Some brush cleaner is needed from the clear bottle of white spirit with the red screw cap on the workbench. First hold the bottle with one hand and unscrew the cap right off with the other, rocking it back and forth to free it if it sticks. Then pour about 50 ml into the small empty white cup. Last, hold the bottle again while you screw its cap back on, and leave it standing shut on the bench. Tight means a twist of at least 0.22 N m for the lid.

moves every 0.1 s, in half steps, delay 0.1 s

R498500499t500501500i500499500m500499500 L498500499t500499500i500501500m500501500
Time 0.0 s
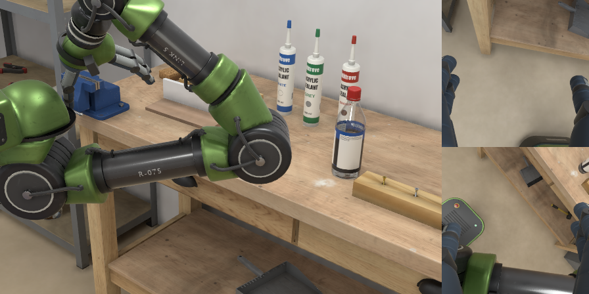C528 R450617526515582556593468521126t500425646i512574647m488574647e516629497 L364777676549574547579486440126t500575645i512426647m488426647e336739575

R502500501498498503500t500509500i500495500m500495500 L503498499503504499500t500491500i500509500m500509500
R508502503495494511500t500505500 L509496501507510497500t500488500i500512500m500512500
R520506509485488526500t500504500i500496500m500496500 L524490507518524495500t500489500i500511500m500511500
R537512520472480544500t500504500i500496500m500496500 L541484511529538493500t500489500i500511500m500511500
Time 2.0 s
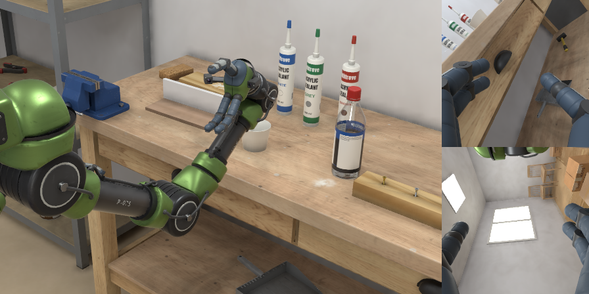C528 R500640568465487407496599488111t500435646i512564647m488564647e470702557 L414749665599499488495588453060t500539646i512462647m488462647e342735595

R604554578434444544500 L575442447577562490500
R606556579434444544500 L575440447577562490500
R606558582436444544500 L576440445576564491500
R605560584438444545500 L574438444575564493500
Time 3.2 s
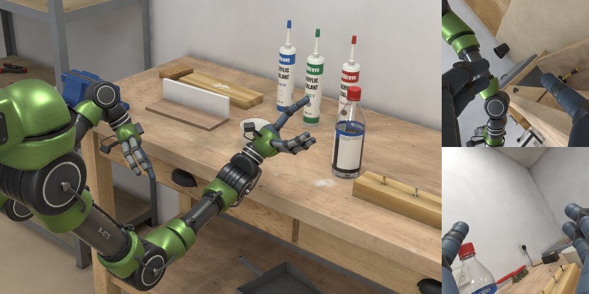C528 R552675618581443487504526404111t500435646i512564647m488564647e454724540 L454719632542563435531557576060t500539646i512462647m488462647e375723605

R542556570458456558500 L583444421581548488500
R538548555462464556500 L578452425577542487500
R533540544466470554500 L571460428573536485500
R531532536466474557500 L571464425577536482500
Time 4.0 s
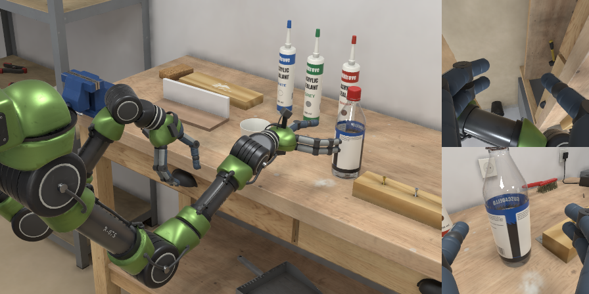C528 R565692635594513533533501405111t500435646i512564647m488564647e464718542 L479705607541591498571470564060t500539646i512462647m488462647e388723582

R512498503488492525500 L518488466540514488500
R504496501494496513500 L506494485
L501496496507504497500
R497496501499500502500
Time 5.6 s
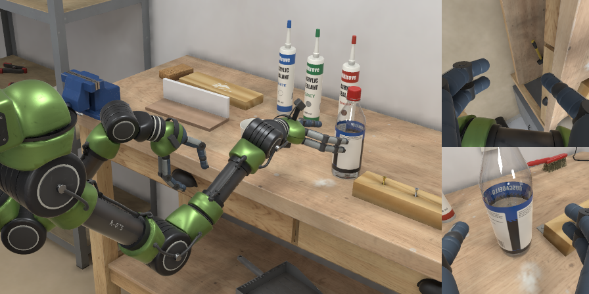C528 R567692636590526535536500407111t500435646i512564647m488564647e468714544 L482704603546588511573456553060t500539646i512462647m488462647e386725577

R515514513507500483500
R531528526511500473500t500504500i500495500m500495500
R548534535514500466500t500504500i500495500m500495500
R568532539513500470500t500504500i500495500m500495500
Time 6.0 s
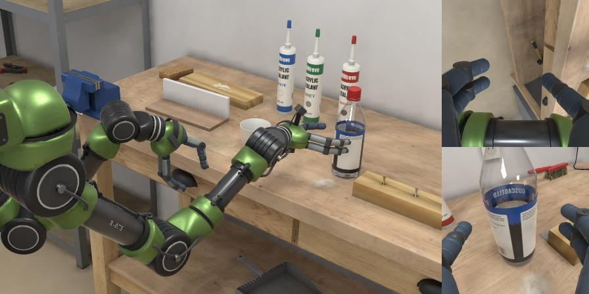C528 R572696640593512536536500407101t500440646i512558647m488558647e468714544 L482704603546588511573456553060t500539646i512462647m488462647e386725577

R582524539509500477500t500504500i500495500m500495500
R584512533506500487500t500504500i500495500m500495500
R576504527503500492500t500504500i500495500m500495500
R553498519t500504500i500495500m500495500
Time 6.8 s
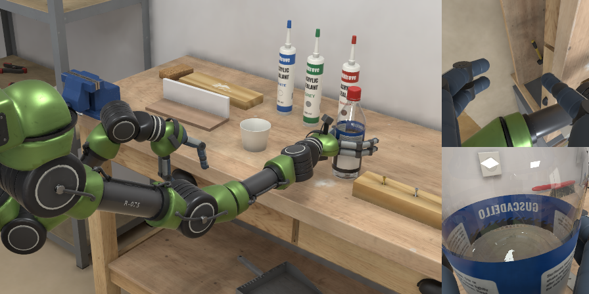C528 R591699647593500536536500407081t500449646i512547647m488547647e481696552 L482704603546588511573456553060t500539646i512462647m488462647e385726577

Rt500504500i500495500m500495500
Rt500504500i500495500m500495500
Rt500504500i500495500m500495500
Rt500504500i500495500m500495500
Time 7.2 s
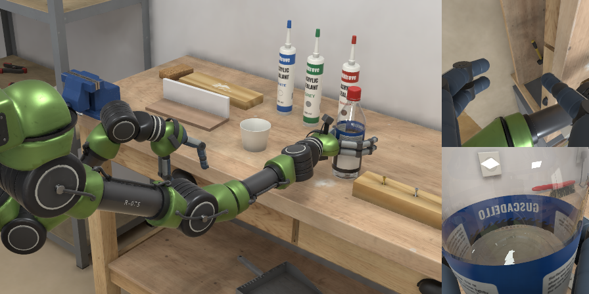C528 R591700648593500536536500407070t500454646i512541647m488541647e482695552 L482704603546588511573456553060t500539646i512462647m488462647e385725577

Rt500505500i500495500m500495500
Rt500505500i500495500m500495500
Rt500505500i500495500m500495500
Rt500505500i500495500m500495500
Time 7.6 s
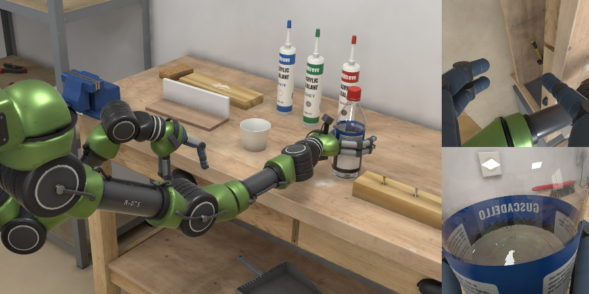C528 R591699648593500536536500407060t500458646i512536647m488536647e482695552 L482704603546588511573456553060t500539646i512462647m488462647e385725577

Rt500505500i500495500m500495500
Rt500505500i500495500m500495500
Rt500505500i500495500m500495500
Rt500505500i500495500m500495500
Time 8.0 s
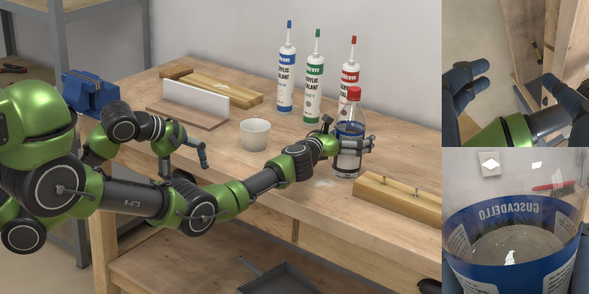C528 R591700648593500536536500407048t500465646i512530647m488530647e482695552 L482704603546588511573456553060t500539646i512462647m488462647e385725577

Rt500505500i500495500m500495500
Rt500505500i500495500m500495500
Rt500506500i500501500m500499500
Rt500501500i500499500
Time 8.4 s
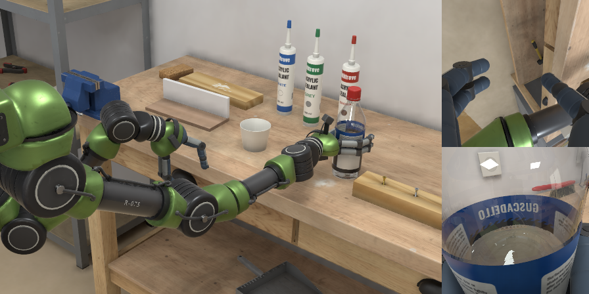C528 R591700648593500536536500407038t500471646i512526647m488526647e482695552 L482704603546588511573456553060t500539646i512462647m488462647e385725577

Rt500510497i500492498m500493498
Rt500519493i500483495m500484495
Rt500527489i500478493m500478493
Ri500484494m500483494
Rt500523491i500487496m500487496
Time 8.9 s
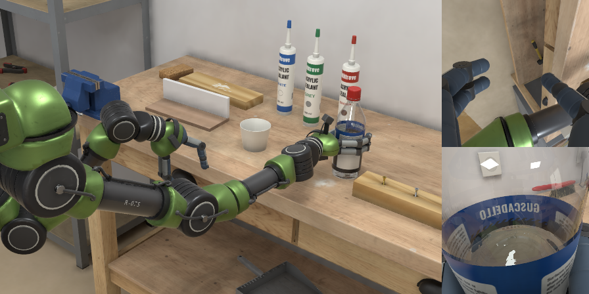C528 R592700648593500536536500407020t500478643i512516643m488515643e482695552 L482704603546588511573456553060t500539646i512462647m488462647e385725577

Rt500521492i500489497m500489497
Ri500489498m500489498
hold
hold
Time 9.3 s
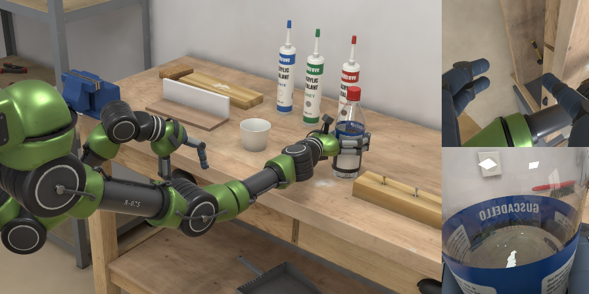C528 R591700648593500536536500407019t500479642i512515643m488515643e482695552 L482704603546588511573456553060t500539646i512462647m488462647e385725577

hold
R492490502 L499498497
R489484505 L503498495
R478468507 L510500490
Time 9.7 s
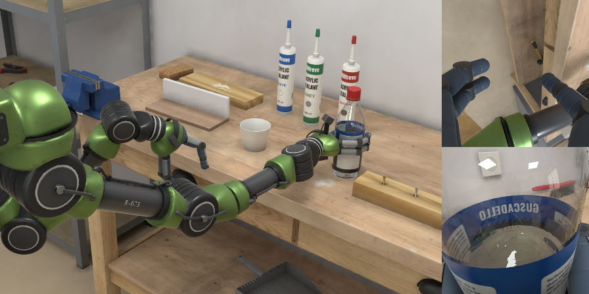C528 R591699648593500536536500407019t500479642i512515643m488515643e481695553 L482704602546588511573456553060t500539646i512462647m488462647e386725576

R469450503 L515500486500502500500
R453438487 L520502482
R442434465498498499500 L522502481501504498500
R432440439498494496500 L525502481
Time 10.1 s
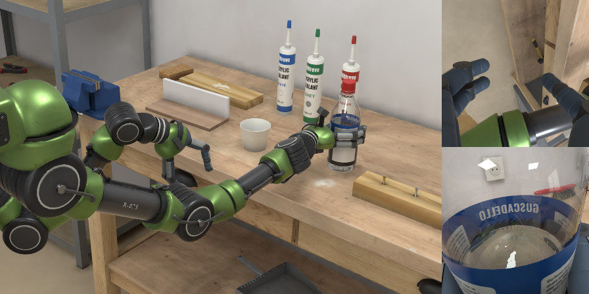C528 R586692648593500536536500407019t500479642i512515643m488515643e477702550 L485704600545589510573456552060t500539646i512462647m488462647e387724575

R427448419497490493500 L526502479501504498500
R424458405498486492500 L525502478500504500500
R422468398497484491500 L524502480500504500500
R422480394496482488500 L524502482500504500500
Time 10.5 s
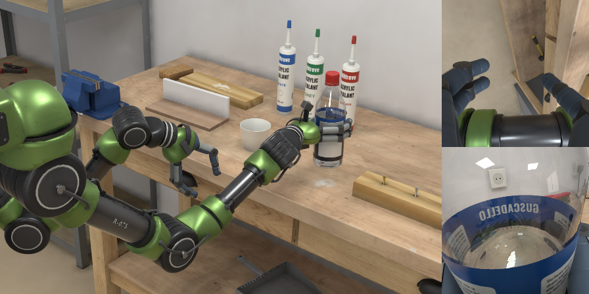C528 R573684634591497542542497409019t500479642i512515643m488515643e468717539 L490705596546588510575456550060t500539646i512462647m488462647e390723574

R423490392495480487500 L524502482498504499500
R426502389496476485500 L525502481498504499500
R427512390494474484500 L525502481501504498500
R432528391495472482500 L528502480501506498500
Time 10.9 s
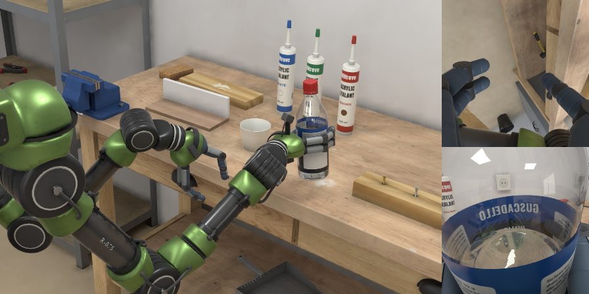C528 R560684616584492553553491415019t500479642i512515643m488515643e459728524 L495706593546588508576456549060t500539646i512462647m488462647e392722573

R434542394494472481500 L528502480
R442560400494468481500 L529502479500506500500
R450574410494466481500 L530502477500506500500
R461592422495466479500 L533502476500506500500
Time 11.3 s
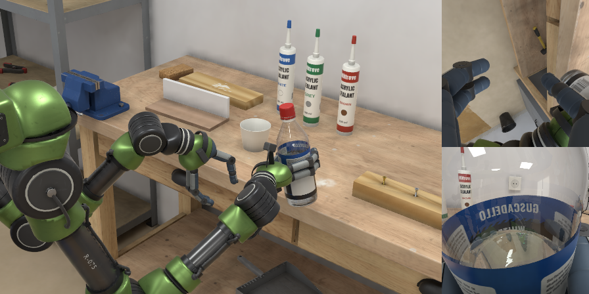C528 R549691600574487566563482425019t500479642i512515643m488515643e451734514 L500707590546588507577456546060t500539646i512462647m488462647e394720572

R471606436495468479500 L533504476500506500500
R481616453495468479500 L533504476498506499500
R492622466494470481500 L530504477498506499500
R500626478494472484500 L530502477501506498500
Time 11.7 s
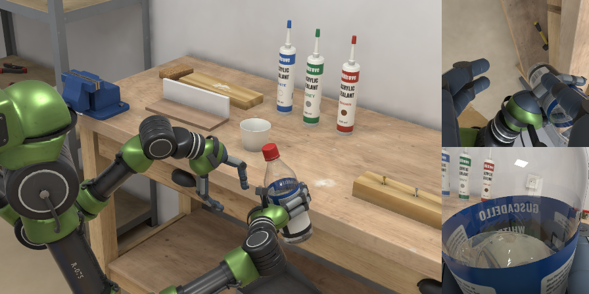C528 R543711588556481581575470441019t500479642i512515643m488515643e445736506 L507708585546589505579456543060t500539646i512462647m488462647e398717571

R505626486496476485500 L529504476501506498500
R507626490495478487500 L530504474
R507622493495482489500 L534506472500506500500
R505604493494486491500 L538508465500506500500
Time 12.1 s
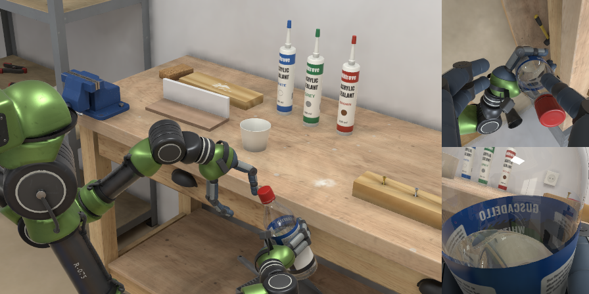C528 R544734586541479588580461453019t500479642i512515643m488515643e452734506 L512709581547588504580456541060t500539646i512462647m488462647e401715569

R502578494496490495500 L540510462500508500500
R501542496 L533508469
L521504483
R497500501 L510498492499502497500
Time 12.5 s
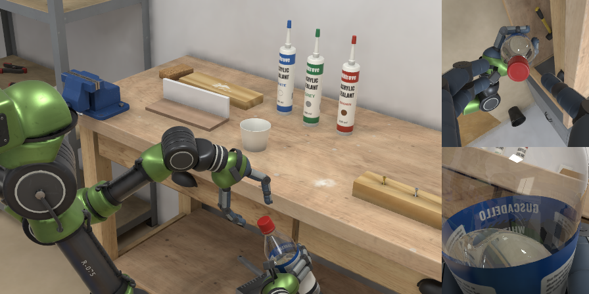C528 R545748585536478591581459458019t500479642i512515643m488515643e457733507 L519711575546589502582456537060t500539646i512462647m488462647e404712567

hold
hold
R498496499 L497498501500500500500
R498496499497500498500
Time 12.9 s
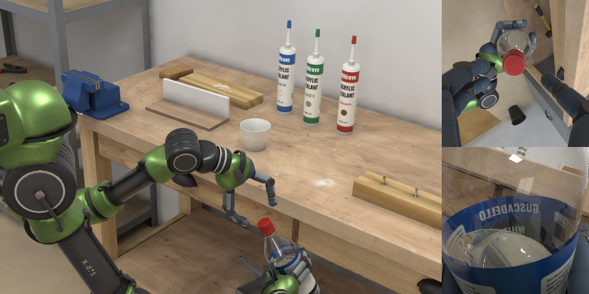C528 R544748585536479591581459458019t500479642i512515643m488515643e457733507 L520711574547588502582456537060t500539646i512462647m488462647e404711567

hold
L496498499
hold
hold
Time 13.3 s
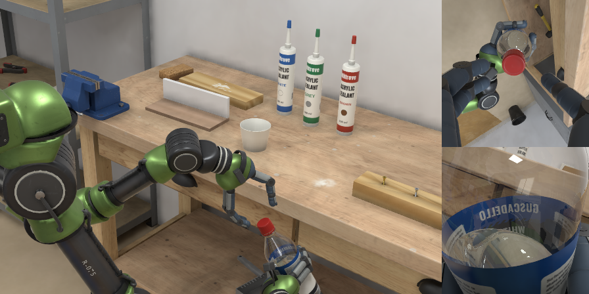C528 R545748585536479591581458459019t500479642i512515643m488515643e457733507 L520711575547588502582456537060t500539646i512462647m488462647e404711567

hold
R496494499
hold
hold
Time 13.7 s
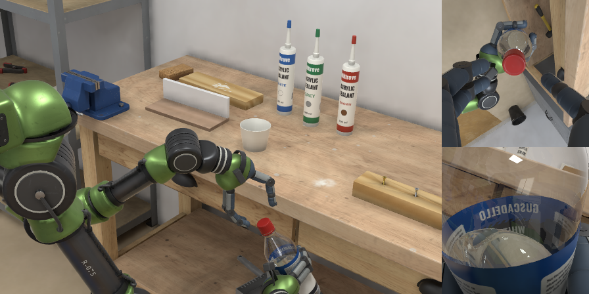C528 R545748585536479591581458459019t500479642i512515643m488515643e457733507 L520711574547588502582456537060t500539646i512462647m488462647e404711567

hold
L500508500t500496500i500504500m500504500
Rt500520493i500488496m500488496 L506520502t500495500i500505500m500505500
L513534502t500495500i500505500m500505500
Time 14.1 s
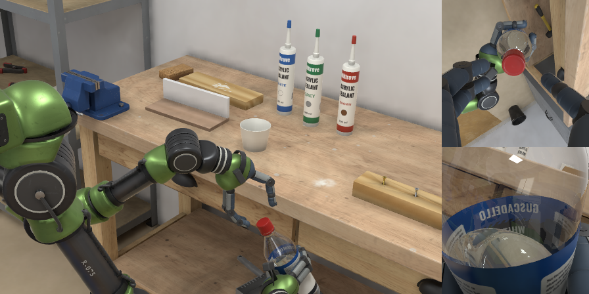C528 R544748585536479591581458459019t500479642i512515643m488515643e456733507 L521711574547588502582456537057t500538646i512464647m488464647e404712567

L518540502t500495500i500505500m500505500
L516536501t500495500i500505500m500505500
L512526501t500495500i500505500m500505500
L504514501t500495500i500506500m500506500
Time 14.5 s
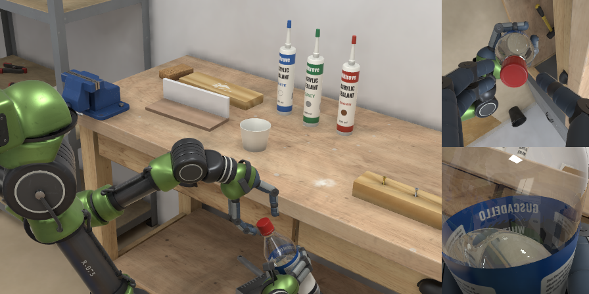C528 R544748585536479591581458459018t500479642i512514643m488514643e456733507 L524718575547588502582456537047t500532646i512469647m488469647e404711568

L500504500t500494500i500506500m500506500
Lt500494500i500506500m500506500
Lt500494500i500506500m500506500
Lt500494500i500506500m500506500
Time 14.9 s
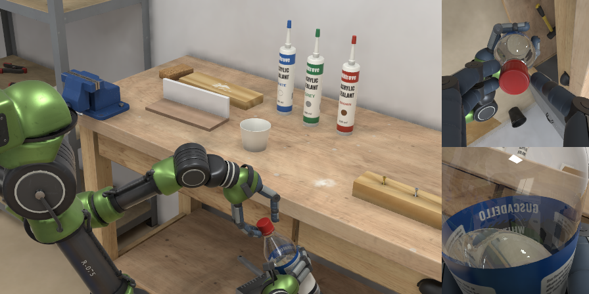C528 R544748585536479591581458459018t500479642i512514643m488514643e456733507 L525720575547588502582456537032t500525646i512476647m488476647e404711568

Lt500494500i500506500m500506500
Lt500492497i500506498m500506498
Lt500477490i500518493m500518493
Lt500464479i500529486m500529486
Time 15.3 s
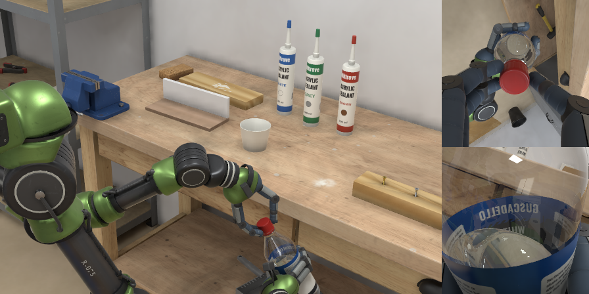C528 R544748585536479591581458459018t500479642i512514643m488514643e456733507 L525720575547588502582456537027t500522646i512479647m488479647e404711568

Lt500462476i500532484m500532484
Lt500462477i500532484m500532484
Lt500463478
Lm500533484
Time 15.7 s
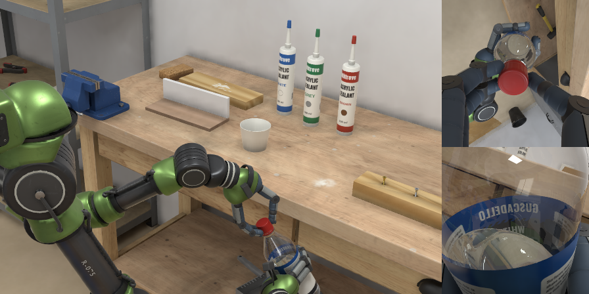C528 R544748585536479591581457459018t500479642i512514643m488514643e456733507 L525720575547588502582456537024t500520644i512479646m488479647e404711568

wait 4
L497494501
hold
hold
L496494499494486498500
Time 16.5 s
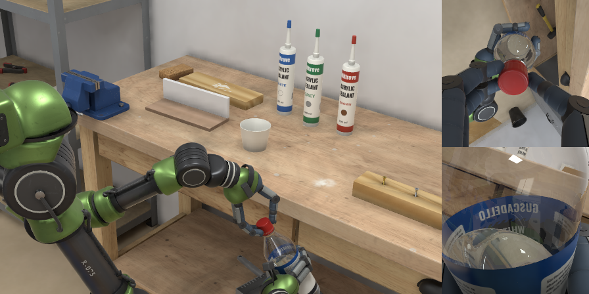C528 R544748585536479591581457459018t500479642i512514643m488514643e456733507 L525720575547588501582456537024t500520644i512479647m488479647e404711568

L496494499485472497500
L496494499478458497500
L497494501475452498500
Ri500491498m500491498 L497494501475450498500
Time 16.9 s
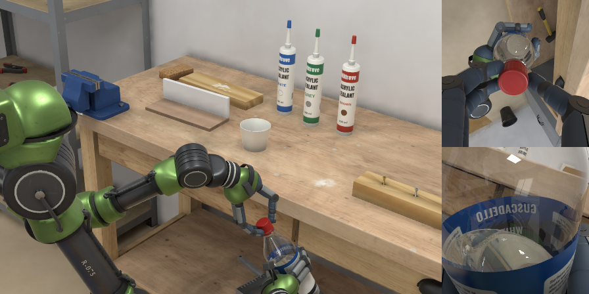C528 R544748585535480592581457460016t500479642i512513642m488513642e457733507 L525720575547588501575460553024t500520644i512480646m488479647e406710566

L497494501477452499500
L494496501479458498500
L496496499485466497500
L496496499489480498500
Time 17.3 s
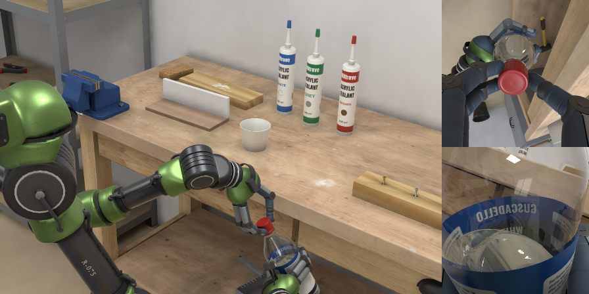C528 R544748585535480591581457460017t500479642i512513643m488513643e457733507 L525720575547589501557469576024t500520644i512479646m488479647e408707564

L496496499496490499500
hold
hold
hold
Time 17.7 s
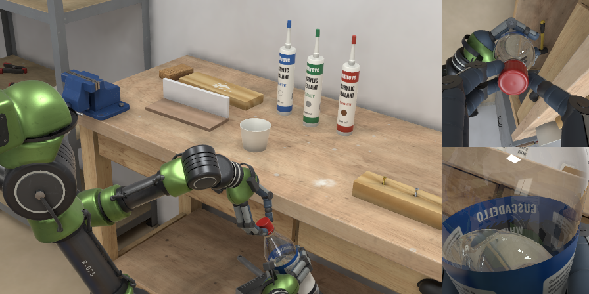C528 R544748585535480591581458459017t500479642i512513643m488513643e456733507 L525720575546589501552472581024t500520644i512479646m488479647e409706564

L496494499491480499500
L496494499479458498500
L496494499463430497500t500464479i500533484
L494496501455410496500
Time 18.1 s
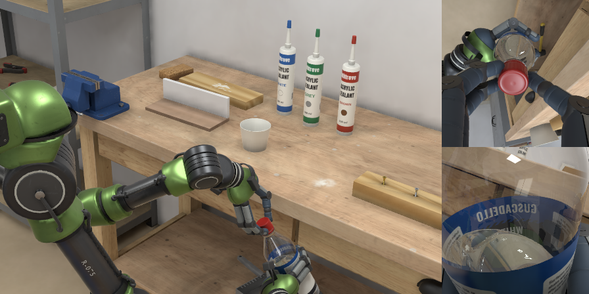C528 R544748585536480591581458459017t500479642i512513643m488513643e456733507 L525720575546589501539478589024t500520644i512479646m488479647e411703563

L494496501447398496500
L494496501446394497500
L494494498445392496500
L494494498443392498500
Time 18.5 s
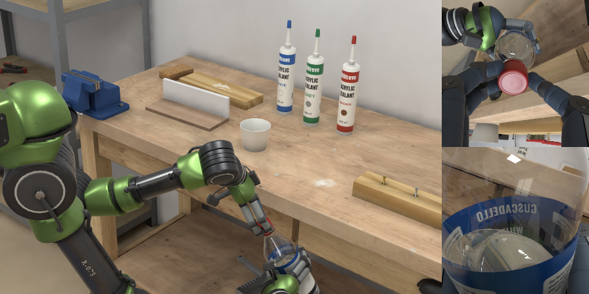C528 R544748585536480591581458459017t500479642i512513643m488513643e456733507 L524720575547588501481509598024t500520644i512479646m488479647e419691563

L494494498443394498500
L494494501445394499500
L494496498445394499500
L494496498443394498500
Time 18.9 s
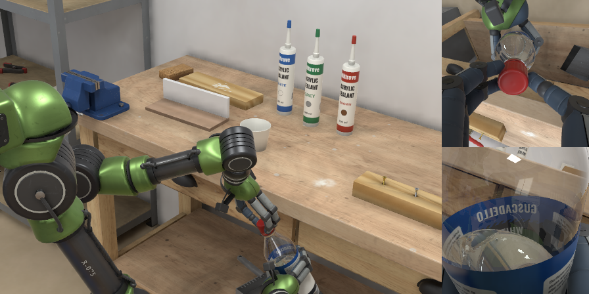C528 R544748585535480591581458459017t500479642i512513643m488513643e456733507 L524720575547588501428538559024t500520644i512480646m488479647e425678566

L494496498443394498500
R497496501 L494494498443394498500
L496494499443394498500
L494494498442394497500
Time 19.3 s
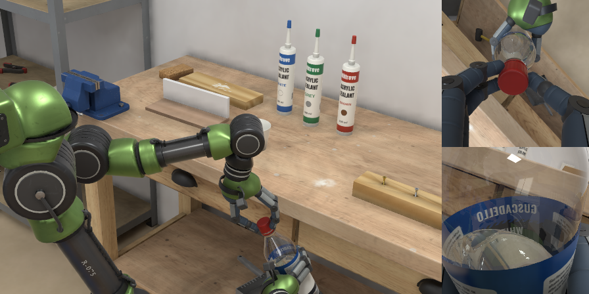C528 R544748585535480591581458459017t500479642i512513643m488513643e456733507 L524720575547588502412547490024t500520644i512480646m488479647e427673572

L494494498442394497500
L494494498442394497500
L497494498442394497500
L497494498442394497500
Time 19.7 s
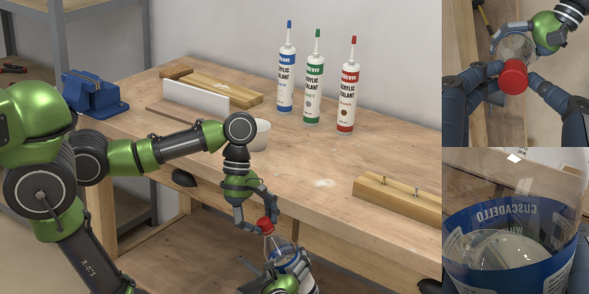C528 R544748585536480591581458459017t500479642i512513643m488513643e456733507 L524719574547588502442533426024t500520644i512479646m488479647e423683578

L497494498442394497500
L497496498443394495500
L496496499443394495500
L496496499443394495500
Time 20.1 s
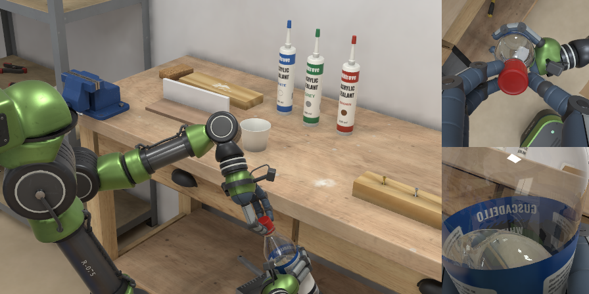C528 R544748585536480591581458459017t500479642i512513643m488513643e456733507 L524719574547588503501502400024t500520644i512479646m488479647e415697579

L496494499443396495500
L497494498445398496500
L497494498452412496500
L496496499463432497500
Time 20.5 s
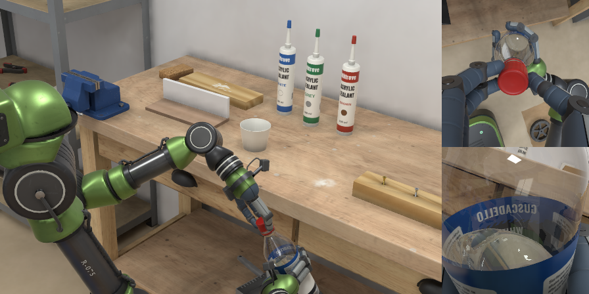C528 R544748585536480591581458459017t500479642i512513643m488513643e456733507 L524719574547588502553474419024t500520644i512479646m488479647e409705577

L493492500478460497500
L488486499
L486478500t500465480m500534483
L484474499
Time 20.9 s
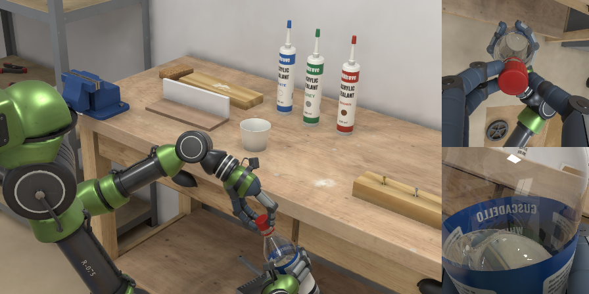C528 R544748585536479591581458459017t500479642i512513643m488513643e456733507 L524717574547588501574461445024t500520644i512479646m488479647e405710575

L484472499
L487476498
L488484499
hold
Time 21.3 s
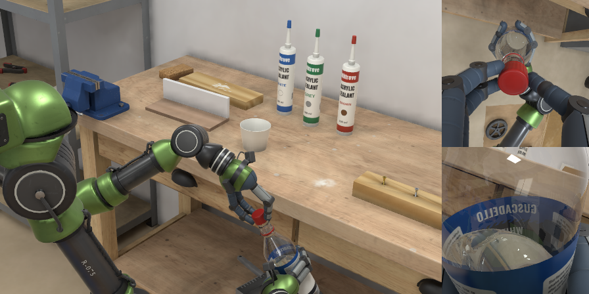C528 R544748585536479591581458459017t500479642i512513643m488513643e456733507 L522713574547588501574461445024t500520644i512479646m488479647e405710575

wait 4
L498498499
L498500499
hold
hold
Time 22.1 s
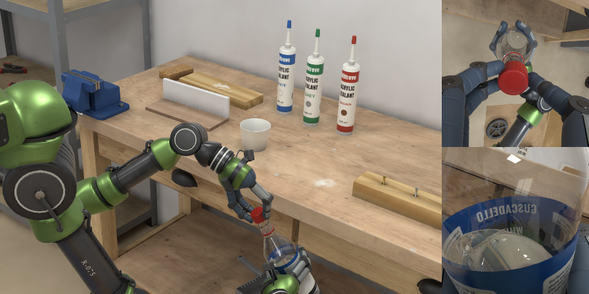C528 R544748585536479591581458459017t500479642i512513643m488513643e456733507 L521713574547588501574461445024t500520644i512479646m488479647e405710575

hold
L491486506
L484470516503498499500
L476446539506494499500
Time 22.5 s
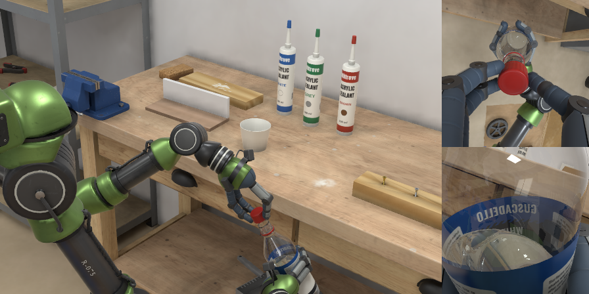C528 R544748585536479591581458459017t500479642i512513643m488513643e456733507 L521711575547588502574461445024t500520644i512479646m488479647e405710576

R497494501 L468428561510490500500
R495488504 L463414586513486499500
R493480507 L457412602514484500500
R491472513 L457414613517482500500
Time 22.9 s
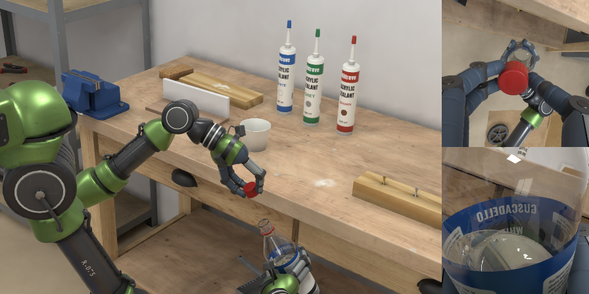C528 R544747585536479591581458459017t500479642i512513643m488513643e456733507 L515698589547587511578465448024t500520644i512479646m488479647e407707580

R489462517497502498500 L455420619519480501500
R485452521493506495500 L455428622520478499500
R482442526490510493500 L454434624520478499500
R479432531486516493500 L455442627523476499500
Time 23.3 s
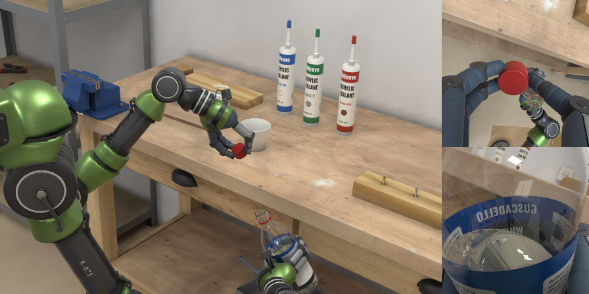C528 R542740589538481591579455458017t500479642i512513643m488513643e452734507 L509685611545585526584470454024t500520644i512479646m488479647e408703587

R477424537483520489500 L455448627523476499500
R474422538480522486500 L458452619522478500500
R475422536479522485500 L461456611519480501500
R477426533479524485500 L465458602517484500500
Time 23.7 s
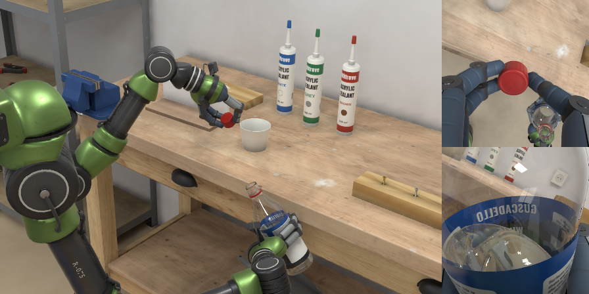C528 R539728596548488587570445454017t500479642i512513643m488513643e445736507 L502677633541581543589475462024t500520644i512479646m488479647e409700595

R480432533479524485500 L466462593516484498500
R482436534479524485500 L469464581513488499500t500465481i500533483m500534482
R482438534479524485500 L474466570510490500500
R484440535480524486500 L477470559507492500500
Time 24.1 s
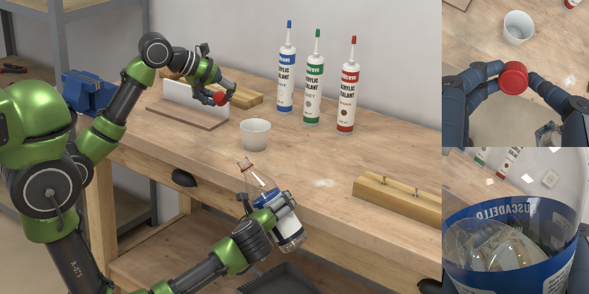C528 R536717602560495580558434453017t500479642i512513643m488513643e442737509 L497670648538577552592477468024t500520644i512480646m488480646e408697601

R487444537480524486500 L480474547506494499500
R489446541479524485500 L484478538
R490450544477524487500 L488484528503498499500
R492454548477524487500 L490490518
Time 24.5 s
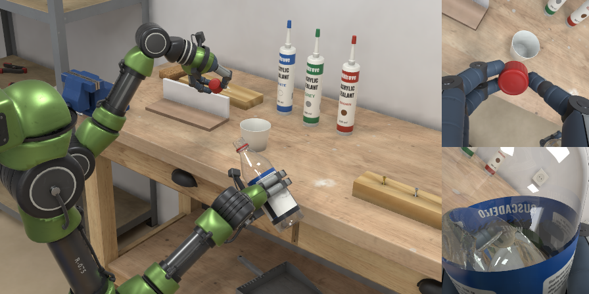C528 R535708608570499571545424454017t500479642i512513643m488513643e443736514 L495667656536575555593478470024t500520644i512480646m488480646e408694605

R497458551477524487500 L492494509
R501462556477524487500
R504464561477524487500
R509470569477524487500
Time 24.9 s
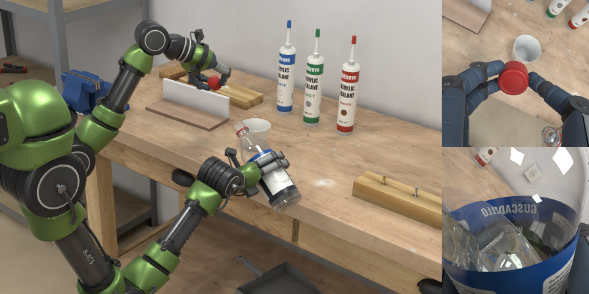C528 R536702618580501560533415459017t500479642i512513643m488513643e447733524 L494666657536575556593478470024t500520644i512480646m488480646e408694605

R513474577479524485500
R518482587477524487500 L497498501
R522488595477524487500
R525496602477522487500
